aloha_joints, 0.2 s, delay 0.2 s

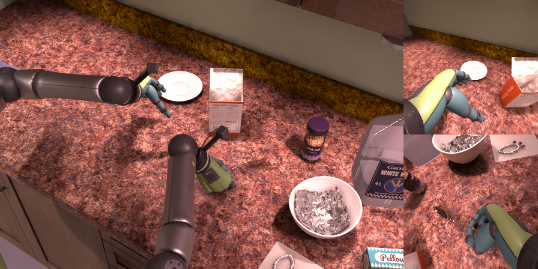R joints 70 2 -73 61 32 -85 163, 720 37 11, 60 44 -67, 8 -87 -49, 0, tips 18 38 106, 19 52 108, 6 45 62, -10 43 56, -22 42 51. L joints 72 48 -68 104 32 -92 129, 658 274 130, 56 -23 -80, -35 -94 3, 89, tips 15 6 125, 21 -99 126, 4 -97 126, -13 -99 121, -28 -99 105. Camera 199 -604 1023, 39 57 -72, 84 -55 1
[1.265, 0.831, -1.183, 1.809, 0.555, -1.610, 2.258, 0.93, 0.015, 0.006, 0.125, 0.021, -0.099, 0.126, 0.004, -0.097, 0.126, -0.013, -0.099, 0.121, -0.028, -0.099, 0.105, 1.217, 0.027, -1.267, 1.067, 0.553, -1.475, 2.841, 0.00, 0.018, 0.038, 0.106, 0.019, 0.052, 0.108, 0.006, 0.045, 0.062, -0.010, 0.043, 0.056, -0.022, 0.042, 0.051]

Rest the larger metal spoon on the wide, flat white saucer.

[1.265, 0.831, -1.183, 1.809, 0.555, -1.610, 2.258, 0.75, 0.016, 0.013, 0.123, 0.016, -0.106, 0.123, 0.006, -0.044, 0.075, -0.010, -0.040, 0.067, -0.021, -0.038, 0.068, 1.217, 0.027, -1.267, 1.068, 0.553, -1.475, 2.841, 0.00, 0.019, 0.043, 0.104, 0.020, 0.047, 0.105, 0.006, 0.045, 0.062, -0.010, 0.043, 0.056, -0.021, 0.041, 0.052]
